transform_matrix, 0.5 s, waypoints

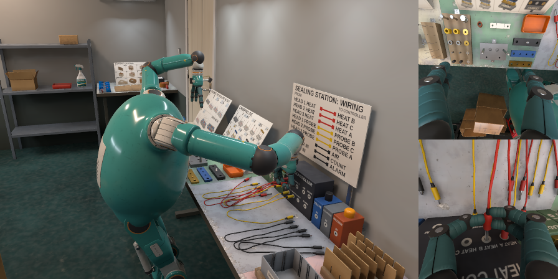R 509 -221 93, -1 21 -98, -9 97 21, 6, tips 0 -13 128, 12 10 130, -12 10 130. L 300 360 337, 0 0 -100, 0 -100 0, 126, tips 0 75 145, 12 -74 147, -12 -74 147. Base. Camera -164 -1268 733, 29 89 -34, 95 -31 1
right matrix: -0.996 -0.092 -0.015 0.509 -0.093 0.974 0.207 -0.221 -0.005 0.208 -0.978 0.093; gripper: 0.006; thumb: 0.000 -0.013 0.128; index: 0.012 0.010 0.130; middle: -0.012 0.010 0.130
left matrix: 1.000 0.002 0.000 0.300 0.002 -1.000 -0.002 0.360 0.000 0.002 -1.000 0.337; gripper: 0.126; thumb: 0.000 0.075 0.145; index: 0.012 -0.074 0.147; middle: -0.012 -0.074 0.147
base: 0.000 0.000 0.000

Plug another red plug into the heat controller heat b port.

right matrix: -0.996 -0.091 -0.013 0.522 -0.092 0.974 0.207 -0.221 -0.006 0.207 -0.978 0.094; gripper: 0.000; thumb: 0.000 0.002 0.118; index: 0.012 -0.004 0.122; middle: -0.012 -0.004 0.122
left matrix: 1.000 0.002 0.000 0.300 0.002 -1.000 -0.002 0.360 0.000 0.002 -1.000 0.336
